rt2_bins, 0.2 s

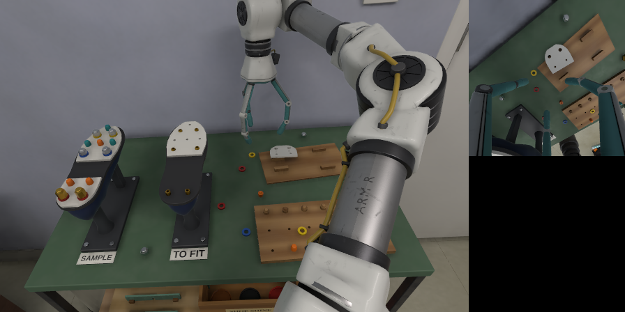R 702 -225 118, -13 0 -99, -90 -42 12, 90, tips 0 -52 199, 45 26 200, -44 26 200. Base. Camera 87 -177 590, 74 3 -67, -2 -100 -6

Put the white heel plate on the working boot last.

0 131 122 122 124 129 99 123 128 128 128 128 128 128 128 128 128 128 128 128
